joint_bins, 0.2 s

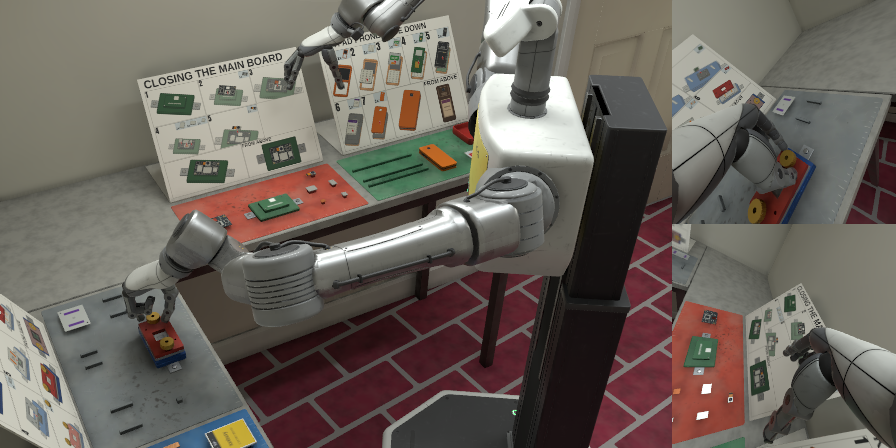R joints 10 135 -31 134 76 -19 56, 483 -474 241, 0 0 -100, 100 0 0, 104, tips 9 -10 133, 25 112 135, 7 113 135, -11 113 131. L joints 81 52 -99 102 43 -57 94, 726 168 47, 0 0 -100, -100 -7 0, 17, tips 15 -27 134, 17 -74 135, 7 -47 80, -11 -44 71. Torso joints 668. Base. Camera 277 1295 1096, 7 -81 -58, -100 -9 1

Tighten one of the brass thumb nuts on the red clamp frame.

128 128 128 128 128 128 128 255 128 128 128 128 128 128 128 128 128 128 128 128 128 108 139 117 148 68 189 45 128 131 129 128 125 129 127 128 129 128 129 129 128 128 128 128
